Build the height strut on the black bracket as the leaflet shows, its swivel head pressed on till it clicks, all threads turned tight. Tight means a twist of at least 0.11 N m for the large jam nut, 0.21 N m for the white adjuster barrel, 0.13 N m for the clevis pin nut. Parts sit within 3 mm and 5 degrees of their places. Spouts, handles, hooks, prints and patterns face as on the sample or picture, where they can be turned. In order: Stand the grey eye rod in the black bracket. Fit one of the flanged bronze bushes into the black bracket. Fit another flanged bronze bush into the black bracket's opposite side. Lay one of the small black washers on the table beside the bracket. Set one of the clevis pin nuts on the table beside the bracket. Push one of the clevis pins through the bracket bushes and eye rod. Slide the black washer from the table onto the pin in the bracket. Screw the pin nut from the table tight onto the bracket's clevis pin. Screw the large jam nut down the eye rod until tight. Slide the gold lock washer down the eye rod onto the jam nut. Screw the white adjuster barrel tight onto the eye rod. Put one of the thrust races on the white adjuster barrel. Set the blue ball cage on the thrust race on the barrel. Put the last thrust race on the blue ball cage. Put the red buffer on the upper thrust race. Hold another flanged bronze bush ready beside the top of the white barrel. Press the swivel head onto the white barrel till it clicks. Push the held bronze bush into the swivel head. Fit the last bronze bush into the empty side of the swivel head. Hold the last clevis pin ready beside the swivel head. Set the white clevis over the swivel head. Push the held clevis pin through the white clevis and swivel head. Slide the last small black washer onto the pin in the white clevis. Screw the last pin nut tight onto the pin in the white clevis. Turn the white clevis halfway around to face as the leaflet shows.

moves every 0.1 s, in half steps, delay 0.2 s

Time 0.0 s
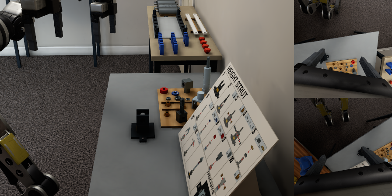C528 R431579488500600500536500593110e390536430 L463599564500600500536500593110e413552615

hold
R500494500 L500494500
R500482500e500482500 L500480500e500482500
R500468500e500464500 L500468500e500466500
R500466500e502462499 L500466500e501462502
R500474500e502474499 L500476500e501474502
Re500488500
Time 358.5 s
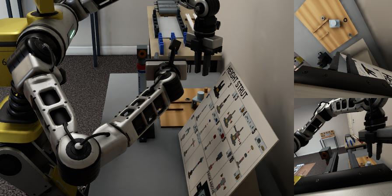C528 R513593501499500600600500501030e466608395 L548617518500600500574500433022e494545566

L548570507501434497500e517574472
L527562503500462500500
L509554501500486500500
L503542501499496498500
L500530500
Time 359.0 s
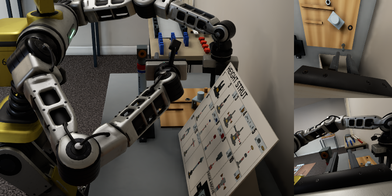C528 R513593501499500600600500501030e466608395 L560636520499600500599501488022e501567558

L500516500
hold
hold
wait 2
L500506500500502500500
L500512500500504500500
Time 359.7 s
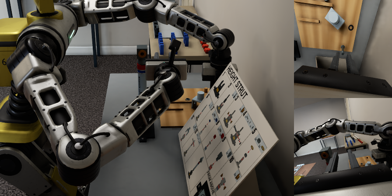C528 R513593501498500600600500502030e466608395 L561642520500600500599500490022e501570558

L499524498500506500500
L499534498500508500500
L500538500
L500534500e502528499
L500526500e501526502
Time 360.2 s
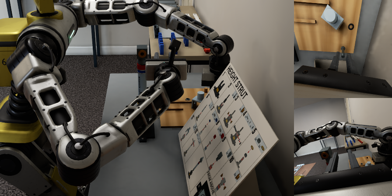C528 R513593501498500600600500502030e466608395 L561648520500600500599500485022e501574557

L501516502
L500508500
hold
hold
L500500500500500500478
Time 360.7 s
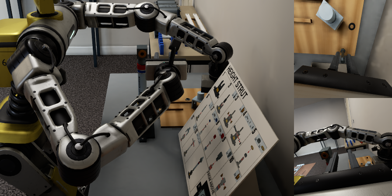C528 R513593501498500600600500502030e466609395 L561654520500600500599500485022e501579557

hold
hold
hold
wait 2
L500488500
L500478500
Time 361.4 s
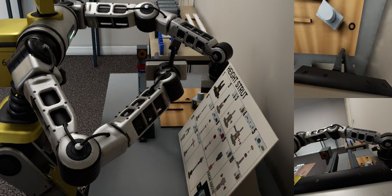C528 R513593501498500600600500502030e466609395 L561654520500600500599500485009e501579557

L497474499498506501500
L493476498494514500500
L484472498484530498500
L473466497474546495500
L464458495464564490500
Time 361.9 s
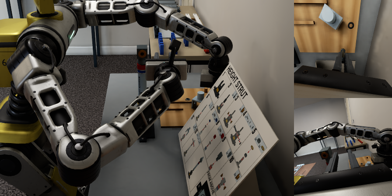C528 R513593501498500600600500502030e466609395 L559648520500600496597499477009e502575560

L457450493457578484500
L453444495456584474500
L450444493455582466500
L448444494454580460500
L448444494454578453500
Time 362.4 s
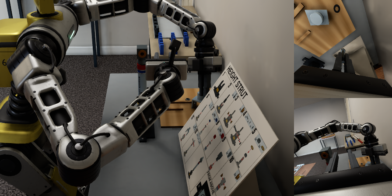C528 R513593501498500600600500502030e466609395 L548635518502592460559467427009e498569587

L451444495454572447500
L451444495454566441500
L451442495454560432500
L452440497455556427500
L450440498453548424500
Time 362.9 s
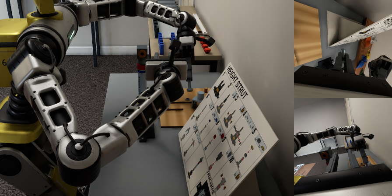C528 R513593501498500600600500502030e466609395 L534619517502564424477426437009e486580610

L450442498454542419500
L451440500455534417500
L452440499455526417500e455554517
L459448499460516423500
L466456500466510434500
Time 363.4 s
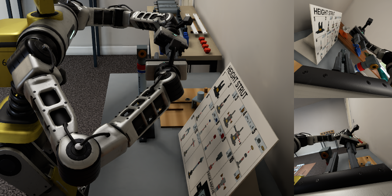C528 R513593501498500600600500502030e466609395 L522604517502529404415449483009e472596621

L476470499476506454500
L483480496485502472500
L492490490492500486500
L499498485498500494500
L500500489
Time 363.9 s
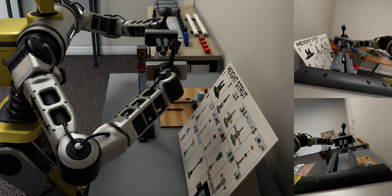C528 R513593501498500600600500502030e466608395 L513593516502501400400498498009e464607622

L500500496
hold
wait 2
R501500502
R502500506
R502500510
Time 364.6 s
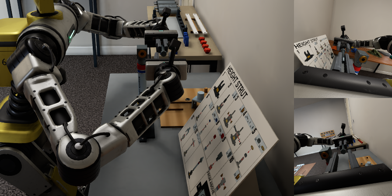C528 R513593501498500600600500502030e466608395 L513593514502500400400500498009e465608621

R501500513
R499500515
R500500517
R501498513
R500500506
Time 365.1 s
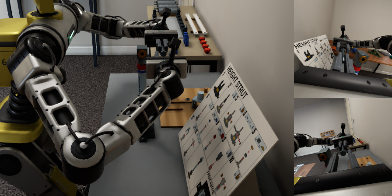C528 R513593505498500600600500502030e468609396 L513593514502500400400500498009e465608621

hold
hold
R500500500500500500470
hold
hold
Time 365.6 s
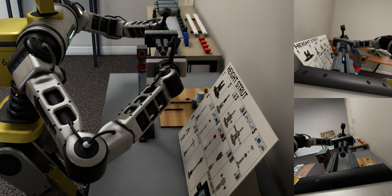C528 R514593506498500600600500502029e469609397 L513593514502500400400500498009e465608621

hold
hold
hold
L500500500500500500513
hold
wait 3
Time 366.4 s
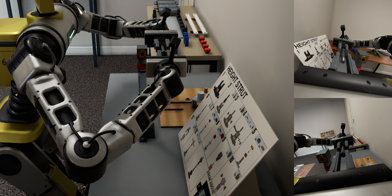C528 R514593506498500600600500502016e469609397 L513593514502500400400500498022e465608621

hold
R500500489 L498500511
R499500475 L499500524
R500500455 L498500535
R495498438 L503504542503500501500
R476500426 L513516538514500509500
R452500426 L524532529529498519526
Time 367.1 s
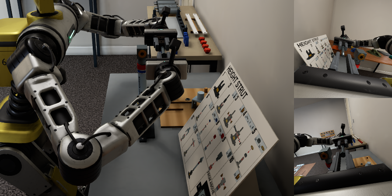C528 R513593501499500600600500501016e466608394 L513593519502500400400500498022e462607624

R440500438e419446452 L539552528545496528500
R438500455 L550568530559492537500
R452498471 L560578533570484542500
R470500484 L564584533577476543500
R487500494 L568584536580468540500
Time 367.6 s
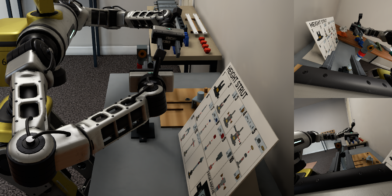C528 R501593483499500600600500501016e446597382 L521604528501533406402480492048e465597625

L568582536579464534500
R500500500 L566580537577460528500
L564576538577456522500
L556566534570458514500
L547556527557466508500
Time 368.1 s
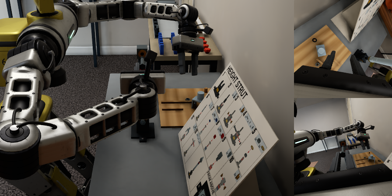C528 R498593481498500600600500502016e442592381 L539627538501588453423470444048e484584611

L533544519540476504500
L519532510526484501500
L508524503
L500522500
L497514499500500500500
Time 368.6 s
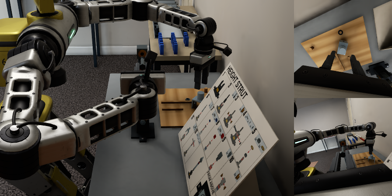C528 R498593481498500600600500502016e442592381 L551641546500600499445499416048e496580593

hold
L499500498
hold
hold
L500506500
L502514499e501500497
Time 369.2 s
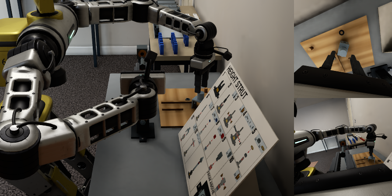C528 R498593481498500600600500502016e442592381 L551644546500600500446500416048e496581592

L502526499
L502536499
L500542500
L500542500
L499530498
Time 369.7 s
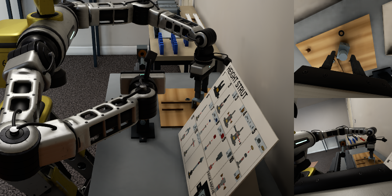C528 R498593481498500600600500502016e442593380 L551650545500600500446500416048e496583591

L500518500
L500508500
hold
hold
L500500500500500500460
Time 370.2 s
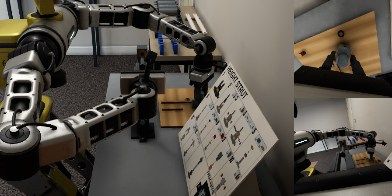C528 R498593481498500600600500502016e442592380 L551656545500600500446500416048e497587591

L500500500500500500460
L500500500500500500465
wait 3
L500488500
L500472500
L500448500
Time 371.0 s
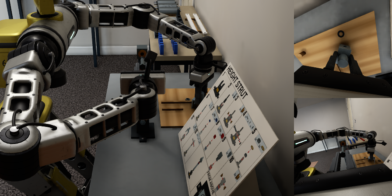C528 R498593481498500600600500502016e442592380 L551656545500600500446500416036e497587590

L497430497500502500500
L483418489500510500500
L466412479501518502500
L451404467503524501500
L442400460503530501500
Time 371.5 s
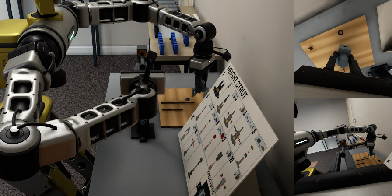C528 R498593481498500600600500502016e442592380 L549641544500600500443500418036e496580593

L435400459503534501500
L432402458503536501500
L431402456503536501500
L431402454503536503500
L428404453503536503500e494436472
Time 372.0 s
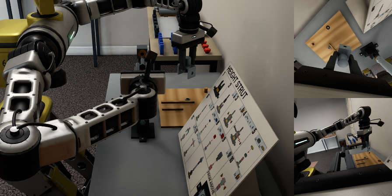C528 R498593481498500600600500502016e442593380 L533615534501600502422502438036e495566593

L427404451501538502500e484418470
L428406453501538502500e476410464
L428410453503536503500e472416460
L431416454503536503500e469424458
L437426458501534504500e463430461
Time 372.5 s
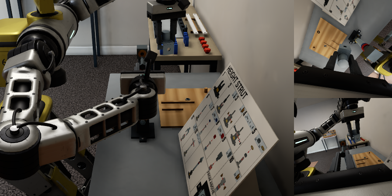C528 R498593481498500600600500502016e442592381 L514588521501600505405502469036e491547586

L448446466501526502500e471452468
L463470476501518502500e487478477
L480504486501512502500
L492528495
L497534499
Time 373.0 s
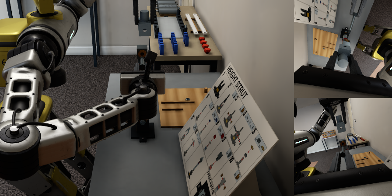C528 R497593481498500600600500502016e442592381 L499572511500600507400501495036e484532576

L500528500
L500516500
hold
hold
hold
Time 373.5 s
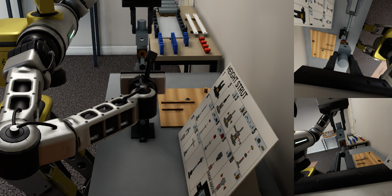C528 R498593481498500600600500502016e442592381 L497578510500600507400500498036e486534577

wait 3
L500504496502500499500
L500508489504500500500
L502510489
L502512493
L499514498
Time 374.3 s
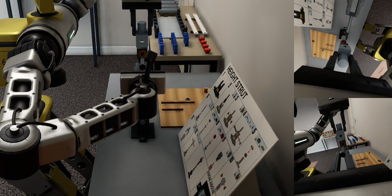C528 R498593481498500600600500502016e442592381 L497580508500600509400500498036e486534575

L498512501
L499506503
L500502506
L500502504497500499500
L501504502496500500500
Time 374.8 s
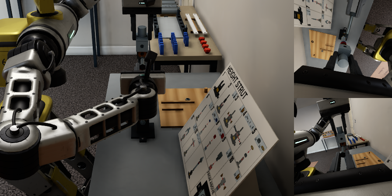C528 R498593481498500600600500502016e442592381 L497583508500600509400500498036e487536574

L500506500494500500500
L500508500494500500500
L500504500496500500500
L500500500
hold
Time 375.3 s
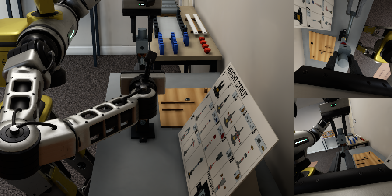C528 R498593481498500600600500502016e442592381 L497584509500600504400500498036e487537577

hold
L498508501498500501500
L498516501494500500500
L501520502
L501518502497500499500
L500514500
